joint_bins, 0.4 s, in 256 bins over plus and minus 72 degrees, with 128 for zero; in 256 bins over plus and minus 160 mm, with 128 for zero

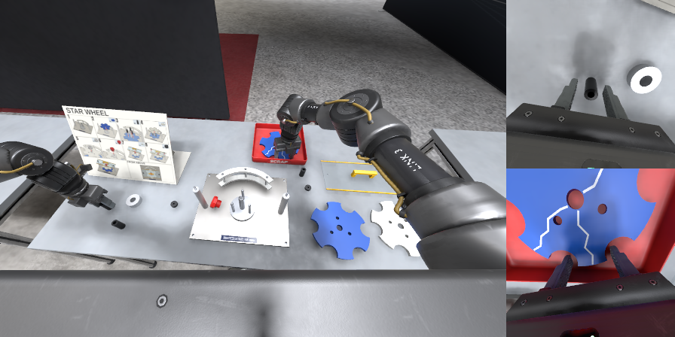R joints 85 1 -127 45 -58 21 -48, 647 -151 4, 0 0 -100, 18 -98 0, 70. L joints 88 75 -117 92 -61 -2 -77, 395 583 20, 0 0 -100, -8 -100 0, 48. Torso joints 786. Base. Head 0 54. Camera 122 1 640, 58 0 -81, 0 -100 0

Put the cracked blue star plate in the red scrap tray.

130 129 129 132 127 127 129 161 130 129 129 130 125 128 128 111 128 128 128 128 128 128
